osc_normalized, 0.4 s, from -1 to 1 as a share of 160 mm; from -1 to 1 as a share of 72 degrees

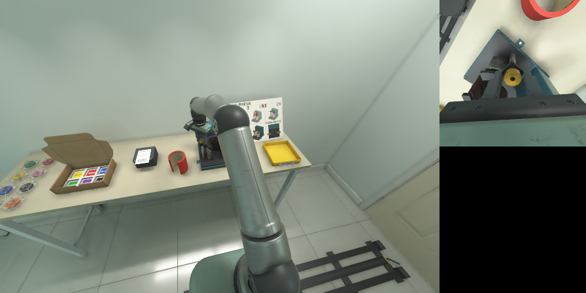R 674 106 178, 0 0 -100, 69 73 0, 38. Base. Head -11 43. Camera 14 134 742, 72 -14 -68, -20 -98 0

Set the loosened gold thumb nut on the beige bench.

[0.001, -0.002, -0.001, 0.003, 0.000, -0.712, 0.31, 0.000, 0.000, 0.000, 0.000, 0.000]
